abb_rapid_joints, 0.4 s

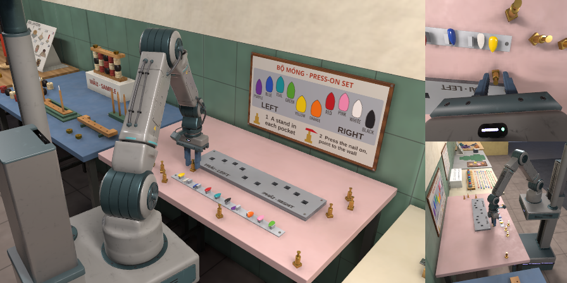R joints -38 37 -2 106 2 37 17, 460 301 849, 0 0 -100, -31 95 0, 30. Torso joints 500. Base. Camera -279 -731 1581, 56 69 -45, 78 -63 1
MoveAbsJ [-38.0,37.3,-1.5,105.7,1.7,37.2,17.4], vmax, fine, tool0;
g_MoveTo 30.3;
Set_torso [500.0];
Set_base [0.0,0.0,0.0];

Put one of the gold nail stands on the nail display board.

MoveAbsJ [-38.0,37.4,-1.5,105.9,1.7,37.0,17.4], vmax, fine, tool0;
Set_base [0.1,0.0,0.0];
